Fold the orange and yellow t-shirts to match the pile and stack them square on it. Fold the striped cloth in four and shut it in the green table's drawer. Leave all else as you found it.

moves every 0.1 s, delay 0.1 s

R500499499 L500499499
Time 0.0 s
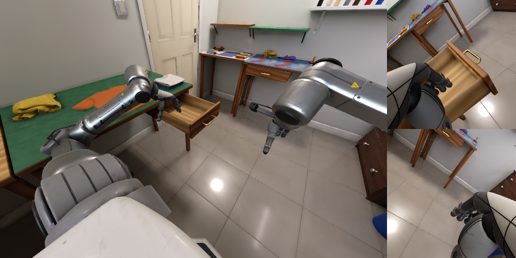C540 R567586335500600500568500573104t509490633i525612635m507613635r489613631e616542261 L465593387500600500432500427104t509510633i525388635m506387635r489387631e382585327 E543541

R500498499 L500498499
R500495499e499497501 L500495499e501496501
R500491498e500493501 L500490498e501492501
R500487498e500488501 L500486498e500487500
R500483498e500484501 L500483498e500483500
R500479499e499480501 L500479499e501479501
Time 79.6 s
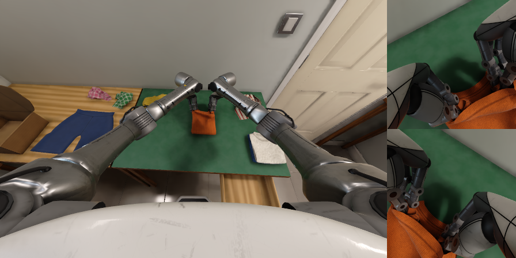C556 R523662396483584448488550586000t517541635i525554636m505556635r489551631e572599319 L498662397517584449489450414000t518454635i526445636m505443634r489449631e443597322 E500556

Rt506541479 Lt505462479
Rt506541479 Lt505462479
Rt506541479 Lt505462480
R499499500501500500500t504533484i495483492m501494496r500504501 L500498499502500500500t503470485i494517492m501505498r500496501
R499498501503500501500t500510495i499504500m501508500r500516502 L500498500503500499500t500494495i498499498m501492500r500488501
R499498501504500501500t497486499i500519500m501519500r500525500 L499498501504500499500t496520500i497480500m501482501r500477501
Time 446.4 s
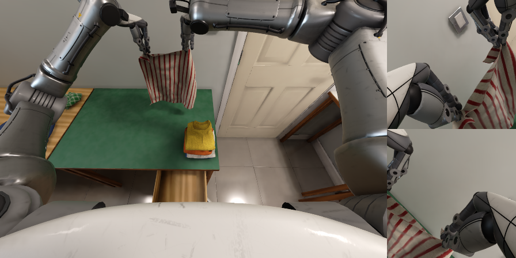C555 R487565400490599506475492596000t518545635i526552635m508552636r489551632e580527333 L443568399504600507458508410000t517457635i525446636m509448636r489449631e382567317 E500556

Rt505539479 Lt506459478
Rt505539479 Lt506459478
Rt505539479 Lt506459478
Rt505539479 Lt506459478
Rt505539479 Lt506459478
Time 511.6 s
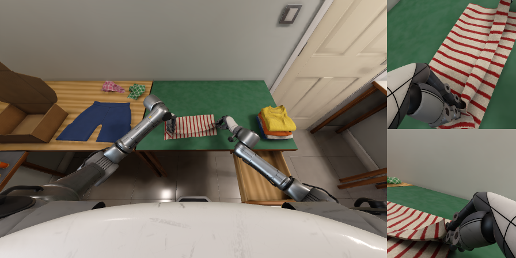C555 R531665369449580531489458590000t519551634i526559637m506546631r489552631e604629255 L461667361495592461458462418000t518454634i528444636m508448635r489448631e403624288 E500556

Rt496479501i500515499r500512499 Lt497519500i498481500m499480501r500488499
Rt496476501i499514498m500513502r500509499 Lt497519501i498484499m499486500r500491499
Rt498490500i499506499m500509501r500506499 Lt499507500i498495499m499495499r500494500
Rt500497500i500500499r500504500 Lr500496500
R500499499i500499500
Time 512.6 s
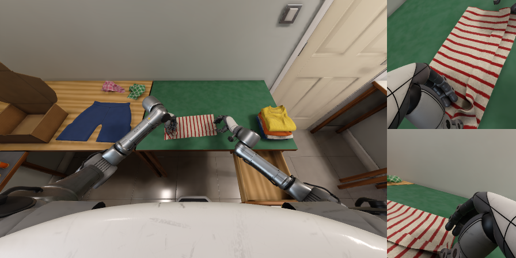C555 R531665368449581529489460591031t515527634i525574635m506574635r489574631e606628256 L460667360497593464457466416031t515473634i525426635m506426635r489426631e402625286 E500556

R501498496496500499500 L498497496504500498500
R500497496496500499500 L498498495504500498500
R501497496497500499500 L498498495504500498500
R500497496497500500500 L498497495503500498500
R500498497497500500500 L498498495503500498500
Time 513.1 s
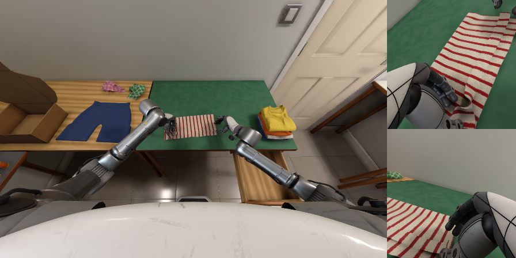C555 R532664366450583524489466593030t515527634i525574635m506574635r489574631e609625258 L460666359500595470456473414031t515473634i525426635m506426635r489426631e400627281 E500556

hold
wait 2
L500499499
hold
R500498499499501499500t500503500i500499501m500497500r500497500 L500498499500499500500
R500497500498503498500t501504500i500497501m500495500r500495500e499499505 L500495499500497500500
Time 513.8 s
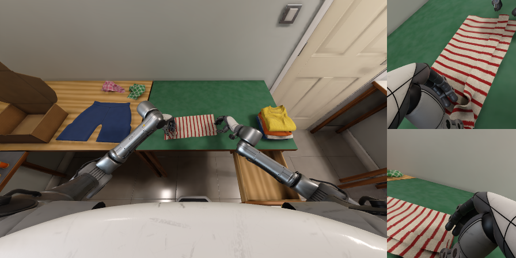C555 R532664366450584522489469594030t515527634i525574635m506574635r489574631e611624259 L459665358501596473455476414031t515473634i525426635m506426635r489426631e399627279 E500556

R501495501497506496500t501504500i500496500m500495500 L500493499501496500500
R501494502496508495500t500499500i500498500m500499500r500497500 L500492499501495501500
R500494502496509495500t500507498i500495498m500498499 L501492499501495501500
R500494503495510495500t500499500i500499500m500499500 L501491500501494501500
R500494503495510494500t500499500m500499500 L502491500501494501500
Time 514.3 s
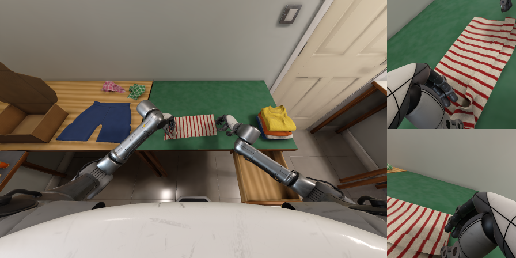C555 R533662367458588522497475597021t516532634i525570635m506569635r489569631e608625260 L460662358503596474462477411031t515473634i525426635m506426635r489426631e400628278 E500556

R500494503495511493500t500507498i500496499m500497499 L503492500501493502500
R499496502494512493500t502520494i499489497m500494498 L504494500501493502500
R499497501493512493500t502523492i499487495m500493497 L505495500501493502500
R498497501493512493500t498492503i501504502m500503501 L505497500501492502500
R497498500492513493500i501508503e480505519 L507498501501488502500
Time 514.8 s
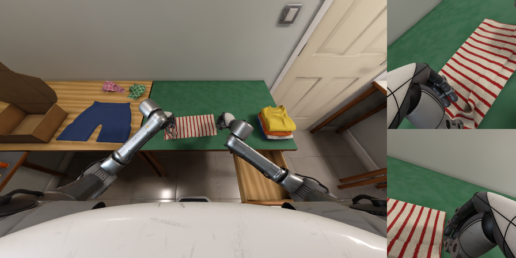C555 R534661368472594519515484598000t519549629i524560632m506562633r489568631e600629265 L461659359503597476474477406031t515473634i524426635m506426635r489426631e403629279 E500556

R497499500492513494500 L510500501501486502500
R497500500491513494500 L512500502501485503500
R496500500491513495500 L514501502500485503500
R495500500491513495500 L514501502501485503500
R495501500491513494500 L513502501501485503500
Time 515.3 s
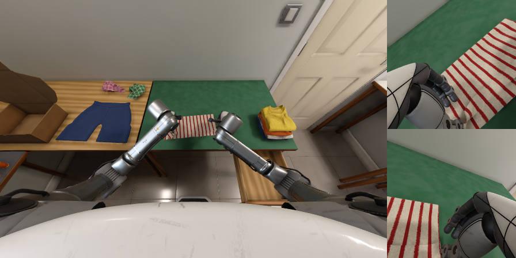C555 R533661368484598510536496593018t516533634i525568635m506568635r489568631e589631273 L467659360505597478497478403031t515473634i524426635m506426635r489426631e413632280 E500556

R496501500492512494500 L510502500501486503500
R497502500493510495500 L508503500501488502500
R498505500494508496500 L506505499500492501500
R497508500495506497500 L505508499500494501500
R498511500496504498500 L503511499500496501500e501499502
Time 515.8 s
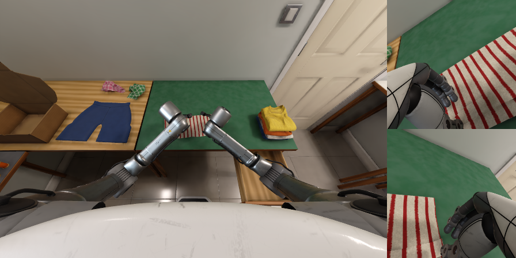C555 R532662368493600500553504585018t516533634i525568635m506568635r489568631e577632280 L471661360506598480520479404031t515473634i524426635m506426635r489426631e422634280 E500556

R499512500497503498500 L502512499500496501500e496497504
R500511500498503498500 L501512499500497501500e494497504
R499508500498503499500 L501509498500498501500e496498503
Le497499502
L500500499
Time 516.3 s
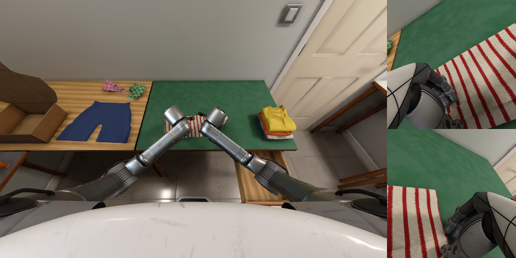C555 R531668368496600494559507580018t516533634i525568635m506568635r489568631e573632282 L473667360505598480527479406031t515473634i524426635m506426635r489426631e421634281 E500556

hold
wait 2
R500500499
hold
hold
R500499500
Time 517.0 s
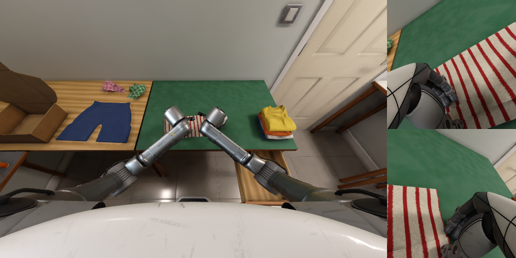C555 R531668368496600494559507580018t516533634i525568635m506568635r489568631e573632282 L473667360506598480527479406031t515473634i524426635m506426635r489426631e421634281 E500556

hold
hold
R499499498t500502500i500499500m500499500r500499500 L500499496
R499499497t501505500i500495500m500496500r500496500 L500499493
R499499496r500495500 L500500491
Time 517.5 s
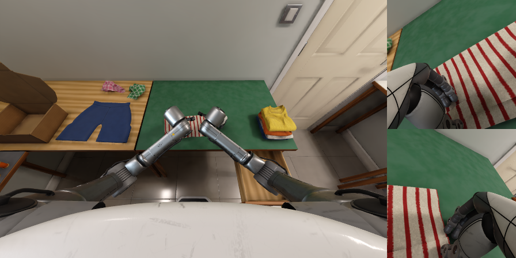C555 R531668368496600494559507580017t516534634i525567635m506567635r489568631e573632282 L473667359506598480526479406031t515473634i524426635m506426635r489426631e421634280 E500556

R498499497t501505500i500495500m500495500r500495500 L499500490
R498499497t501504500i500495500m500495500r500495500 L499499489
R498499497t501504500i500495500m500495500r500495500 L500499489
Rt501504500i500494500m500495500r500495500 L500500489500500499500
Rt501504500i500494500m500495500r500495500 L500500489500501499500
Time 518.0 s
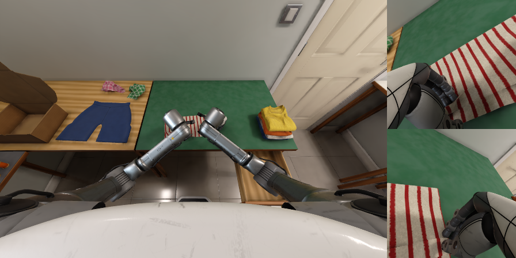C555 R531668367496600494559507580001t517542634i525559636m506559635r489559631e573633281 L473667355506598480527479406031t515473634i524426635m506426635r489426631e420635277 E500556

Rt501504500i500494499m500495500r500495500 L499499489501502499500
Rt501504500i499494498m500495500r500495500 L498500489501503499500
Rt501505500m500495500r500496500 L498500489500504498500
Rt501506500 L498500490
Rt502516494i498492497m500496497 L498499491500503499500
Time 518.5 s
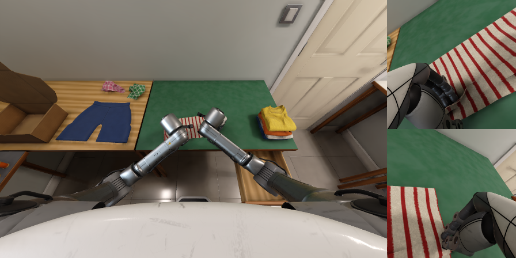C555 R531668367496600494559507580000t517544636i525554636m507553636r489552631e572633281 L472668350507598480522479405031t515473634i524426635m506426635r489426631e417637272 E500556

Rt504530486i495483493m499491495 L498499492500503499500
Rt505540478i493477489m498487493 L498499494
Rt505537480
Rt505535480m498490494
Rt505536480
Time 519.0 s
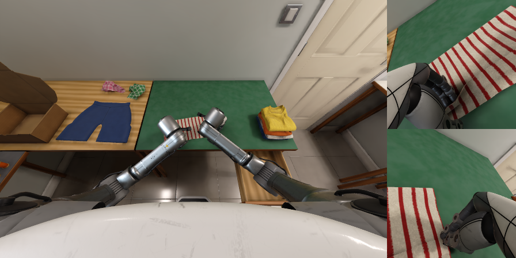C555 R531668367496600494559507580000t518549634i527554636m508549635r489551631e572633281 L471668347508598480519479404031t515473634i524426635m506426635r489426631e415637269 E500556

Rt505536480
Rt505536480
Rt505536480 L500499500501500500500t500497500i500502500m501503500r500503500
Rt505536480 L500499501502500500500t501495500i500504500m501504500r500505500
Rt505536480 L500499502503500501500m500504500
Rt505536480 L499499502503500501500t501496500i500504500m500504500r500505500
Rt505536480 L499499502503500501500i500504500m500504500r500505500
Rt505536480 L499499501503500500500t500497500i500504500m500504500r500505500
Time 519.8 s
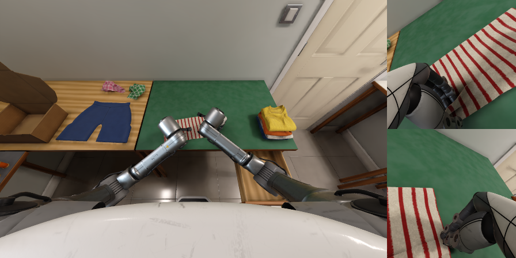C555 R531668367496600494559507580000t518550634i527554636m508549634r489551631e572633281 L471667348507598483519482403021t516468634i524430635m507431635r489431631e415637269 E500556

Rt505536480 L500499501503500500500t500497500i500504500m500504500r500505500
Rt505536480 L500499502503500500500t501497500i500504500m500504500r500505500
Rt505536480 L499499502503499501500t501497500i500504500m500504500r500505500
Rt505536480 L499499502503499501500t501497500i500504500m500504500r500505500
Rt505536480 L500499501503500500500t500497500i500504500m500504500r500505500
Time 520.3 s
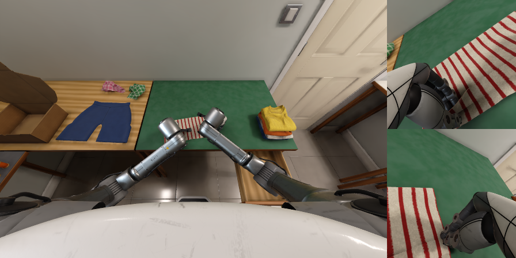C555 R531668367496600494559507580000t518550634i527554636m508549634r489551631e572633282 L471667350506599488519487403010t516463634i525437635m507437635r489440631e414637269 E500556

Rt505536480 L500499500t500497500i500505500m500505500r500505500
Rt505536480 Lt501497500i500505500m500505500r500505500
Rt505536480 Lt501496500i500505500m500505500r500504500
Rt505536480 Li500505499m500505500
Rt505536480 Lt501495500i500506499m500505500
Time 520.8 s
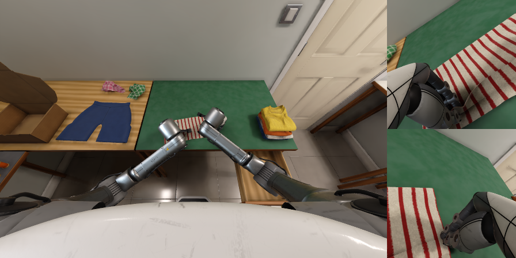C555 R531668367496600494559507580000t518550634i527554636m508549634r489551631e573633282 L471667351506599491519490402000t517460634i525443636m507444635r489447632e414637268 E500556

Rt505536480 Lt501495500
Rt505536480 Lt502484495i498509497m499506497
Rt505536480 Lt504468487i495517493m498511494
Rt505536480 Lt506458478i493523488m498515491
Rt505536480 Lt506459479i493522489
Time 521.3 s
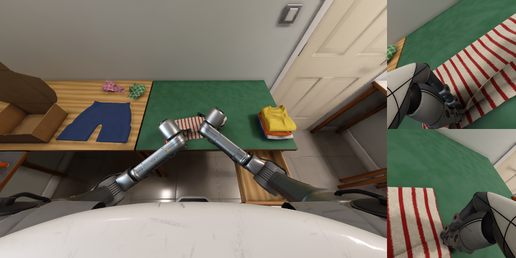C555 R531668367496600494559507580000t518550634i527554636m508549634r489551631e572633282 L471667351506599491519490402000t517459635i526447636m506446637r489448631e414637268 E500556

Rt505536480 Lt505460479
Rt505536480 Lt505460479m498514492
R500499499501499500500t505536480 L500498499t505460479
R500497498502496500500t505536480 L500497499t505460479e497498504
R501495497503494500500t505536480 L499496500501501501500t505460479
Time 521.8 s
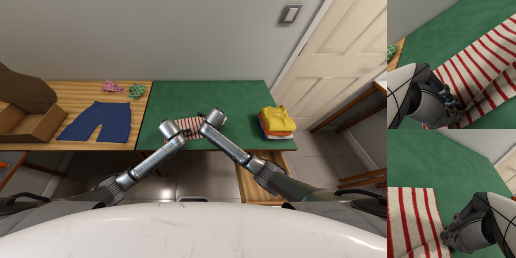C555 R531668367496600494559507581000t518550634i527554636m508549634r489551631e573633281 L471667350506599491519490402000t517458635i526446636m507447636r489448631e414637268 E500556

R501493497504492501500t505536480e515498497 L499495500502501501500t505460479
R501493497504491501500t505536480e518497496 L499494500503501500500t505460479
R501493497505489502500t505536480 L499493500t505460479
R501492497505488502500t505536480 L499493500502501499500t505460479
R501492497505488503500t505536480 L499493500503502499500t505460479
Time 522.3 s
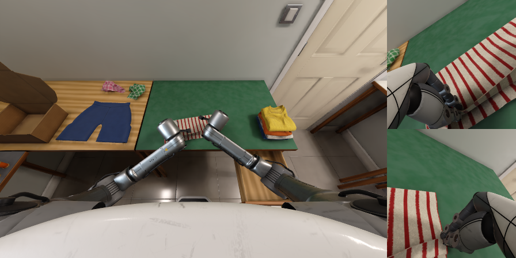C555 R531666366495600500546502589000t518550634i527554636m508549634r489551631e580632279 L470665351505600494518493402000t517458635i526446636m507447636r489448631e412636269 E500556

R502492497505489503500t505536480 L499493500503502499500t505460479
R502493497505489503500t505536480 L499493500503502499500t505460479
R501492498505489504500t505536480 L499493501503502498500t505460479
R502493498505490504500t499497501i498501500m499506501r500504500 L498493501503502498500t505460479
R501494498504491503500 L499494501502502498500t505460479
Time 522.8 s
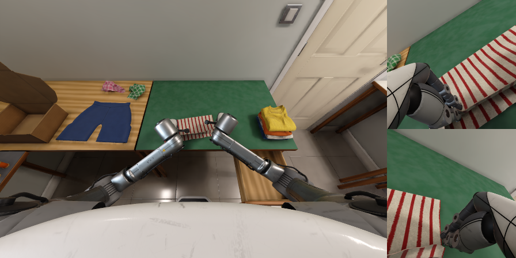C555 R531662366490599507527496596000t518550634i527554636m508549634r489551631e590630274 L470662352507600498515497401000t517458635i526446636m507447636r489448631e410636268 E500556

R501495498504492503500i498499499m499505501 L499495500502502498500t505460479
R501495499503494502500t500497500i499498499 L499496500t505460479
Rt500499499i499497499 Lt505460479
Ri499496499 Lt505460479
Rt500500499m500502501 Lt505460479
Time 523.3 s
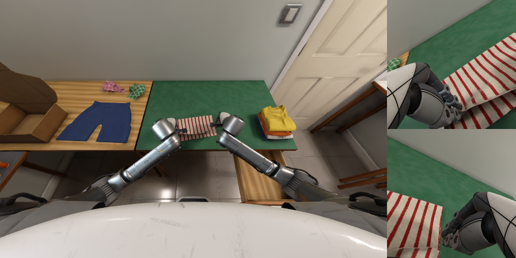C555 R532660366485598511516491598000t518548634i526558636m506552634r489555631e596629272 L469660353510600501512500401000t517458635i526446636m507447636r489448631e408636267 E500556

Rt500502499 Lt505460479
Lt505460479
Lt505460479
Lt505460479
Lt505460479
Rt500502499 Lt505460479
Lt505460479
Rt500501499i500497499 L500498499502501503500t505460479
L501498499503501506500t505460479
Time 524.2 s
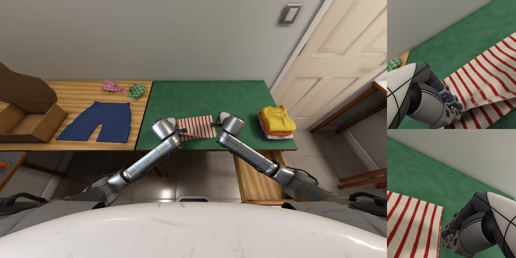C555 R532660366485598511516491598000t518547633i525557636m506553634r489555631e596629272 L469660353510600501512500401000t517458635i526446636m507447636r489448631e408636267 E500556

L502498499504500509500t505460479
Ri499498499 L502498499504500510500t505460479
L502498499504500512500t505460479
L502498499505500513500t505460479
L503498498505500513500t505460479
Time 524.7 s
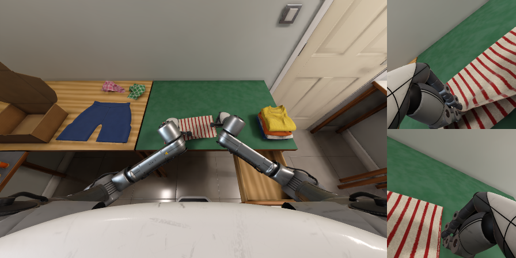C555 R532660366485598511516491598000t518547633i526556636m506553634r489555631e596629272 L469659353492599508511509401000t517458635i526446636m507447636r489448631e411636271 E500556

Rm500501500 L502498498505500513500t505460479e505497511
L502499498506500514500t505460479
L502500499506499514500t505460479
L502501498506497514500t505460479
Ri500499499m500500501 L502501497506497513500t505460479
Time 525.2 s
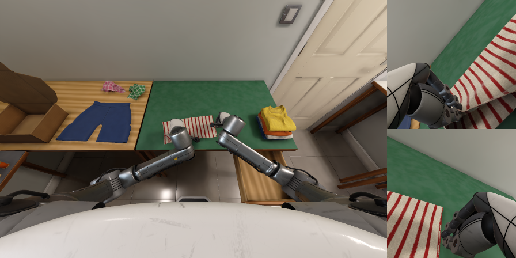C555 R532660366485598511516491598000t518547633i526556636m506553634r489555631e596629272 L470658353471594517508520402000t517458635i526446636m507447636r489448631e414635274 E500556

Rt500501499 L502500497507497512500t505460479
L502501498506497512500t505460479
R499499499i499498500 L502501498506497511500t505460479
L501501498505497510500t505460479e513502501
L501500498504498508500t505460479e513504497
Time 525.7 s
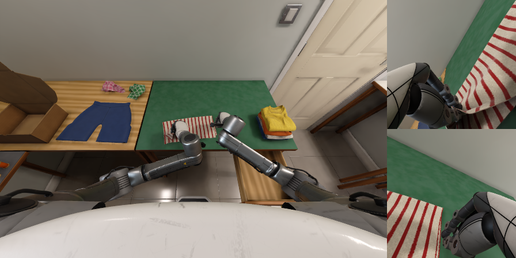C555 R531660366485598511516491598000t518546632i526557636m506553635r489555631e596629272 L470659352450583524508532406000t517458635i526446636m507448636r489448631e420635277 E500556

L501500498503498507500t505460479
L500500498t505460479
Lt505460479
Lt505460479
L499499499501500500500t505460479
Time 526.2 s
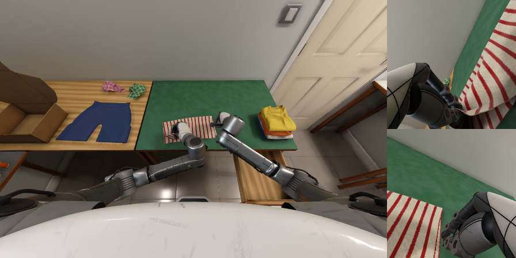C555 R531660366485598511516491598000t518546633i526556636m506553635r489555631e595629272 L470659352442577526507537408000t517458635i526446636m507448635r489448631e424636276 E500556

Rt500502500 Lt505460479
Lt505460479
Lt505460479
Lt505460479
L499500500t505460479
L499501500t505460479
Lt505460479
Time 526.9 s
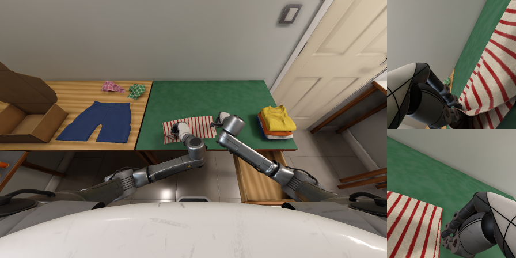C555 R531660366485598511516491598000t518546633i526557636m506553635r489555631e595629272 L470659352442577527507538408000t517458635i526446636m507448635r489448631e423636276 E500556

Lt505460479
Lt505460479
Lt505460479
Lt505460479
L499498499499501498500t505460479
L498498499497502496500t505460479
L498497499496502493500t505460479
L498496499495503491500t505460479
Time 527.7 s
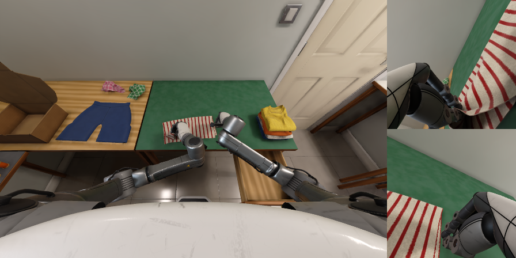C555 R531660366485598511516491598000t518546633i526557636m506553635r489555631e595629272 L470659352444579526507536407000t517458635i526446636m507448635r489448631e422636275 E500556

L498496499495504489500t505460479
L498496500494504488500t505460479
L498497500494504487500t505460479
L498497500493504487500t505460479
L497497500493505486500t505460479
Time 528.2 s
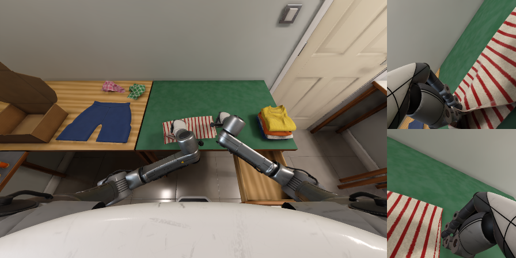C555 R531660366485598511516491598000t518546633i526557636m506553635r489555631e596629272 L470658352462590520507525403000t517458635i526446636m507448636r489448631e418637272 E500556

L497497500493505486500t505460479
L497498500492504486500t505460479
L497498500491504486500t505460479
L498498501491504486500t505460479
L498499501491503487500t505460479
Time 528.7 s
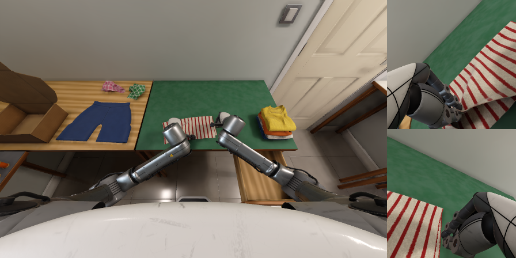C555 R531660366485598511516491598000t518546633i526557636m506553635r489555631e596629272 L470658352487599509504509401000t517458635i526446636m507447636r489448631e413637269 E500556

L498499500492503487500t505460479
L498499499492503488500t505460479
L497500499492503489500t505460479e491496502
L498500500493503490500t505460479
L498500500494502490500t505460479
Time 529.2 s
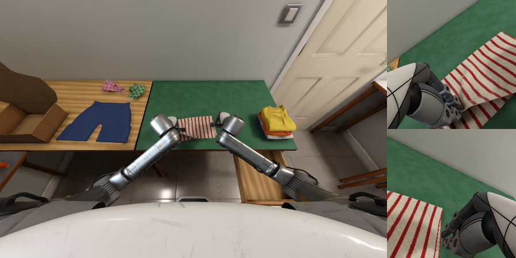C555 R531660366485598511516491598000t518546633i526557636m506553635r489555631e596629272 L470658352510599492498492400000t517458635i526446636m507447636r489448631e408635269 E500556

L498501500494502492500t505460479
L499500499496501494500t505460479
Lt505460479
L500499499t505460479
Lt505460479
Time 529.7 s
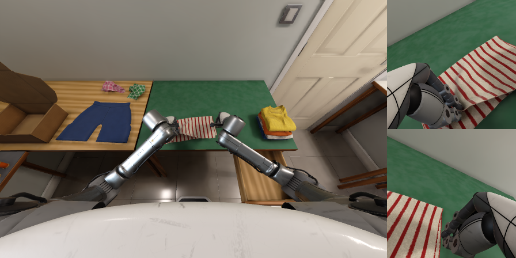C555 R531660366485598511516491598000t518546633i526557636m506553635r489555631e596629271 L470658352520597485495486401000t517458635i526446636m507447636r489448631e407635268 E500556

Lt505460479
Lt505460479
R499499497501499500500 L500500499t505460479
R497500494501497499500 L500501498501500501500t505460479
R495501491501496497500 L500502496502499502500t505460479
R493501489502495496500i499498499 L501502496502498502500t505460479
R493502488502495496500e503499498 L501503495502498502500t505460479
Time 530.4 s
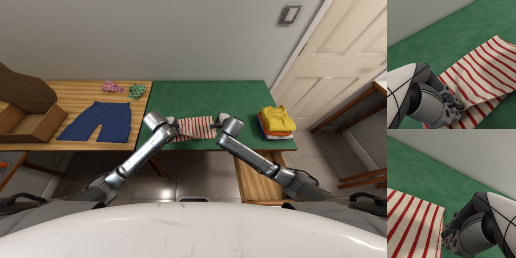C555 R530660364486598512513490599000t518546633i526557636m506553635r489555631e596629271 L470659352519597487495487401000t517458635i526446636m507447636r489448631e407635267 E500556

R493504488502494496500e504499498 L501505495503498503500t505460479
R493505489503494495500e503499498 L501506494503498503500t505460479
R493506488503493495500e502500497 L502507494503498503500t505460479
R494506489502494496500 L502507493503497503500t505460479
R496507490501494496500 L501508493504496504500t505460479
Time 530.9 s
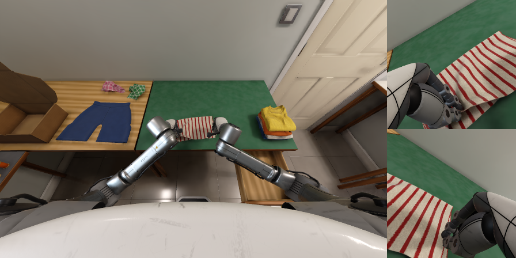C555 R527663358493599515501485599000t518546633i525557636m506553635r489555631e598629269 L471662350515599492500492400000t517458635i526446636m507447636r489448631e409637264 E500556

R497508492501495497500 L501508493504496504500t505460479
R497509493501496497500 L502508493504497504500t505460479
R497510494501496498500 L502507493503497503500t505460479
R498509495501497498500 L502506494503497503500t505460479
R500506496501498499500 L501504496t505460479
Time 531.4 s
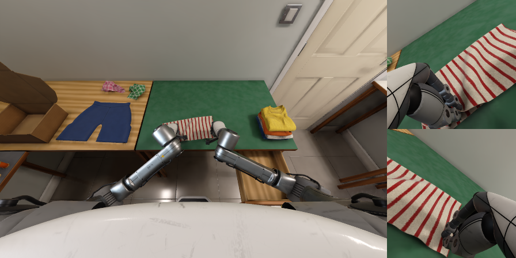C555 R525667355497599517492483598000t518546633i525557636m506553635r489555631e598629267 L471666347509600499506498400000t517458635i526446636m507447636r489448631e411639259 E500556

Lt505460479
Rt504518494i497486496m500493498r500496500 Lt505460479
R499499500t506531486i495479491m500489495 Lt505460479
Rt508535482i493476489m499488494 Lt505460479
Ri493476488 Lt505460479
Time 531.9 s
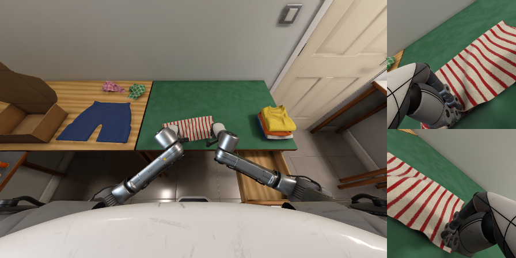C555 R526669354498598517490482598000t518549633i526556636m507551635r489552632e599630266 L471667346507600500508500400000t517458635i526446636m507447636r489448631e412640258 E500556

Rt507533482i493475488 Lt505460479
Lt505460479
R500501499t504534481 Lt505460479
R500502500t504534481 Lt505460479
R499502500t504534481 Lt505460479
Rt504534481 Lt505460479
